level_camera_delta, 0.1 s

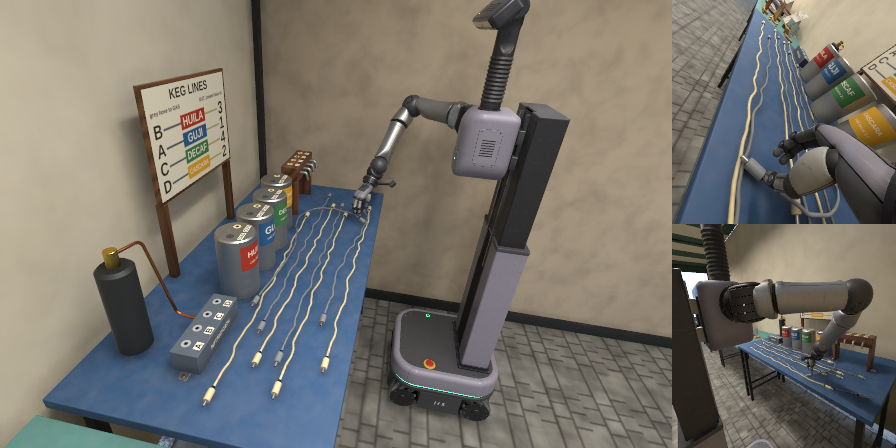R 140 676 1340, 0 100 -5, -72 -4 -69, 19, tips 13 24 105, 20 56 106, 6 55 105, -8 34 56. Base. Camera 726, 3 48 88, 100 -5 0

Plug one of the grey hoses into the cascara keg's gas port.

R499529501504502504499t500500500r500500500 B500500500
